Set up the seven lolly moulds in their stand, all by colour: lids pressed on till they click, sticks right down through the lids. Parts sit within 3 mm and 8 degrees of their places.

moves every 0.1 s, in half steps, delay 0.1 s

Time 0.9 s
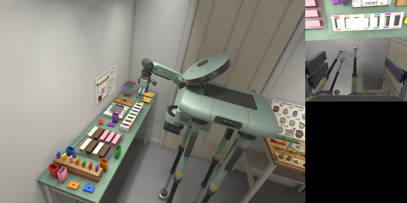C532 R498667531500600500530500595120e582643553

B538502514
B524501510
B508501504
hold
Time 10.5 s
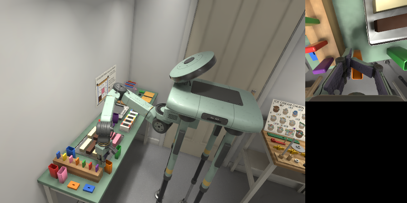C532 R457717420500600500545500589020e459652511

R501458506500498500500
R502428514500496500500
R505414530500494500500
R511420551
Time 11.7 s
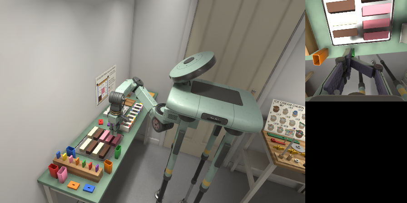C532 R465694460499600500536501593020e485652544

R522506604502496498500e621502566
R520506602500496500500e629498553
R520506602500496500500e631498542
R522506600502496500500e626496527
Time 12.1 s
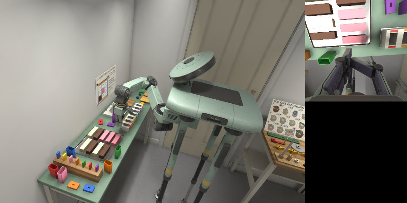C532 R470695483499600499533501594020e512653558

R522506602502496500500e621506519
R522506602502496500500e617504510
R520508602502496498500e613494498
R520510600502496498500e605498494
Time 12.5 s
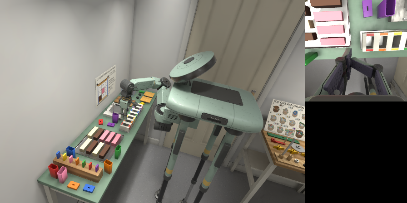C532 R474696505500600499530501595020e538654563

R519512596502494500500e592504490
R518520588e579500486
R513524563502496500500e551506491
R506526533e524512498
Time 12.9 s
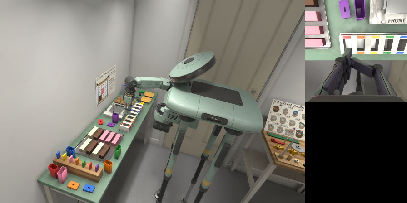C532 R479700525500600500527500596020e559655560

R500522510
hold
R500502498
hold
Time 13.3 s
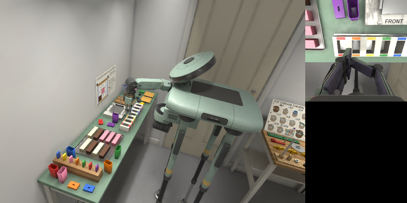C532 R479703527500600500526500597020e562656560

hold
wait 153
R498494488500502500531
R497488470
R492490441500502500500
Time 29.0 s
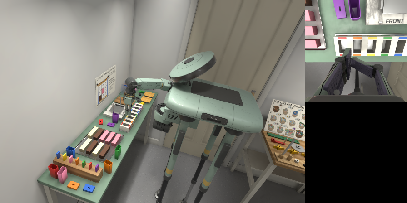C532 R479702525500600500527500596027e561656560

R487494415500504500500
R486498399500506500500e435454497
R486502395498506500500e428450492
R486504395498506500500e410472495
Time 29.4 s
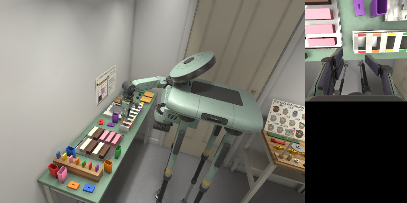C532 R476701506500600501530499595059e550649560

R486504395498506500500e390494499
R484504395498506500500e375510495
R486506395498504500477e371506484
R485506393498504500500e365508471
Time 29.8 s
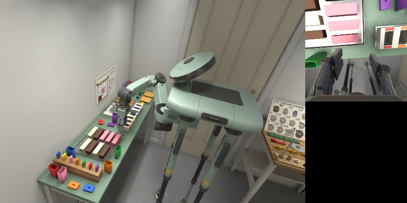C532 R473702484500600501534499594062e527645559

R486504395498506500500e366506456
R484504395498506500500e367514446
R484506395498506500500e376506432
R485506393498506500500e381512421
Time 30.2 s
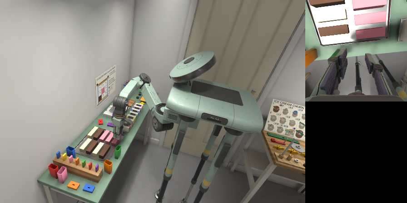C532 R470703461500600500538499593039e498646549

R485504393e395502413
R486504395498504500500e407506409
R484504399498506502500e417512407
R485506401498506502500e433504406
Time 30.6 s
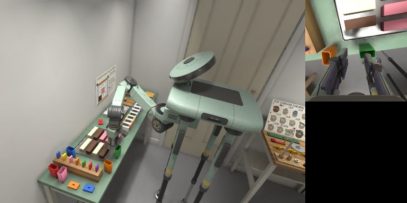C532 R467704438501600501541499591039e474646530

R485508405498504500500
R490508429498504500500
R492506455e475512460
R495504481e485518482
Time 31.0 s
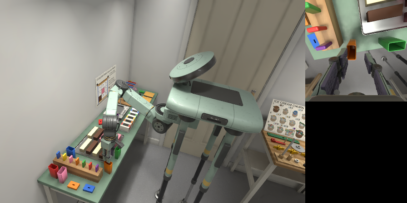C532 R464706420500600501545499589039e462646511

hold
hold
hold
R498506498
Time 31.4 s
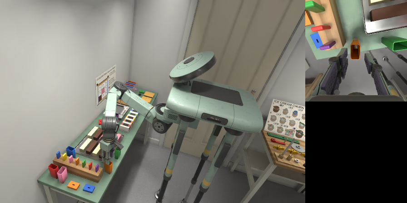C532 R464706418500600500545500589039e460648509

R496514499
R498520498
R500524500
R500532500
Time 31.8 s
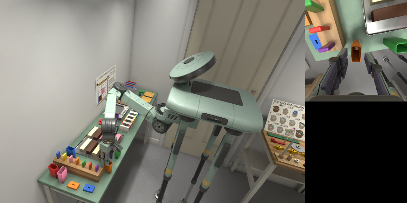C532 R463710418500600500545500589039e459650508

R500540500
R500534500
R500524500500502500500
R500512500
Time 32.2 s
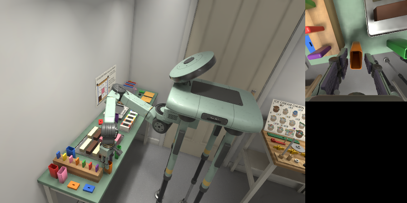C532 R463717418500600500545500589039e458653508

R500504500
hold
R500500500500500500483
hold
hold
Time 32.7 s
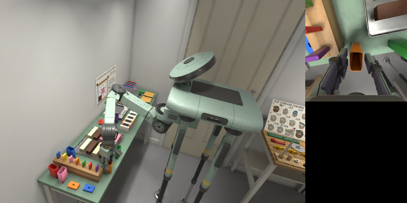C532 R463718418500600500545500589039e458653508

hold
hold
hold
hold
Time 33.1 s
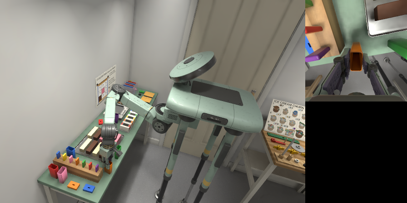C532 R463718418500600500545500589025e458653508

R500500500500500500496
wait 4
R500482502500498500500
R501460504
R502432512500498500500
R504414526500496500500
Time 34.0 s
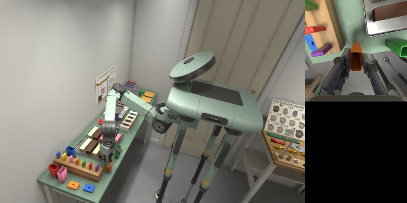C532 R464712419500600500544500590025e459652509

R507412550500494500500
R511428573502492500500
R512452593502494500500
R514476605502494498500
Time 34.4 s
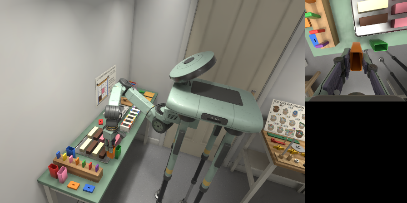C532 R466694434499600499540501592025e469647523

R515494611502494498500
R516502613e582524597
R517506611502496500500e600512594
R517506609502494500500e611508586
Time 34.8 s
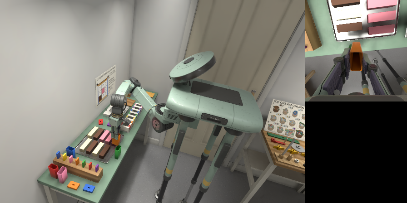C532 R468693455500600499537501593025e481652540

R515508611e623508578
R515508611502496498500e634504568
R518506613502496498500e642500554
R517504611502496500500e639504541
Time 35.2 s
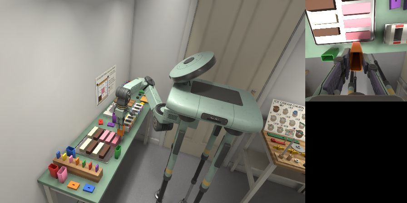C532 R472695478500600499534501594025e507654557

R517506611502494500500e640498524
R515508609e636488509
R515508609502496500500e620502503
R515510611502496500500e611506497
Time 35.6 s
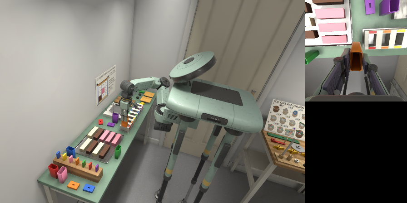C532 R476696502500600500531500595025e537654562

R515518607500494500500e599496485
R515522595e582498484
R510526569502496502500e551508489
R505528538
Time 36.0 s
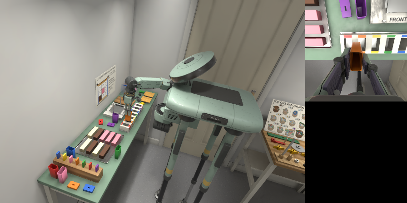C532 R479700524500600499527501596025e559655560

R500520514502498500500
hold
hold
hold
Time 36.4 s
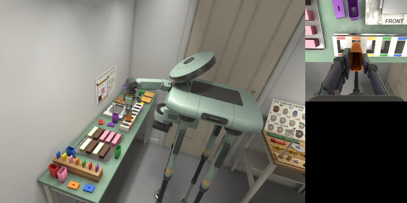C532 R479703527500600500526500597025e562657560

R500508500
R498516500
R498528500
R500536500
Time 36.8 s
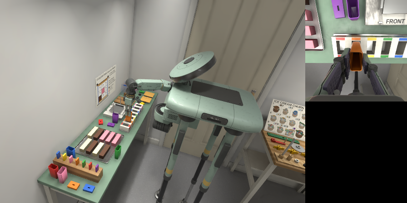C532 R479706527500600500526500597025e562658560

R500540500
R500540498
R500530500
R500518500
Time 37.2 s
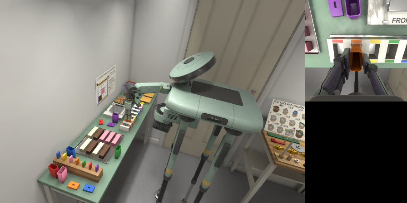C532 R479714527500600500526500597025e562662561

R502510500
hold
hold
R500502500500500500513
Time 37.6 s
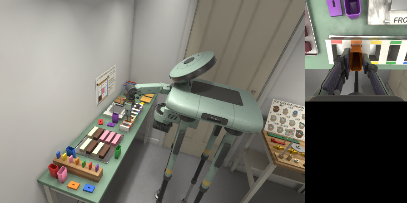C532 R479716527500600500526500597025e562663562

hold
hold
hold
hold
